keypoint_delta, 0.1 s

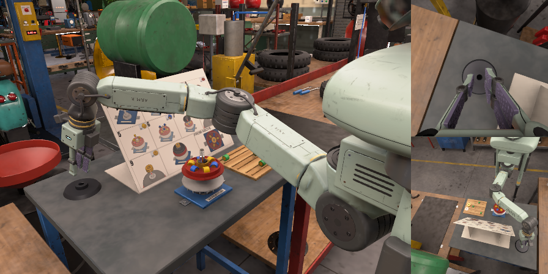R -369 422 763, -30 94 14, 43 0 90, 22. Camera 500, -1 41 91, 100 3 0

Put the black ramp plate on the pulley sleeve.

R499512501486500472513500529
